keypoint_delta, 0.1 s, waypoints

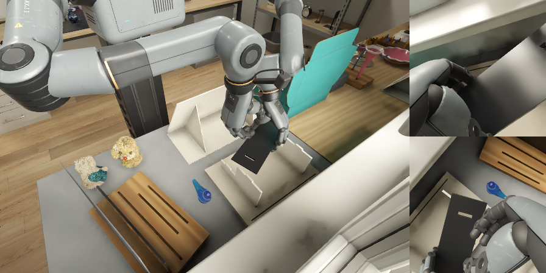R 126 384 401, 59 70 40, -58 71 -40, 28, tips 16 24 123, 26 69 124, 6 69 125, -15 69 121. L 189 516 467, -29 96 -1, -78 -23 58, 64, tips 18 -4 124, 28 -90 125, 6 -78 124, -16 -83 121. Base. Camera 665, 0 73 68, 100 0 0

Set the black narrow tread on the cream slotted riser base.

R500500500502496502496503498t500500500i500500500m500501500r500500500 L486499502535513505501497508t500477499i499509501m500507499r500503500 B500500500
